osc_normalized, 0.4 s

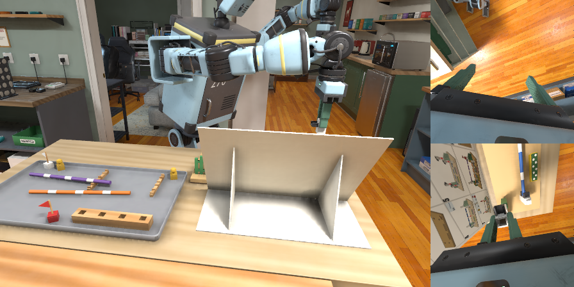R 635 -192 1087, -2 1 -100, -59 80 2, 22. L 347 430 1230, 0 0 -100, 0 100 0, 110. Base. Camera 918 -953 1339, -62 68 -40, 73 68 1

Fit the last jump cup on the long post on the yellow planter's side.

[0.141, 0.173, -0.102, 0.009, -0.004, -0.024, 1.00, 0.000, 0.000, 0.000, 0.000, 0.000, 0.000, -1.00, 0.000, 0.000, 0.000]
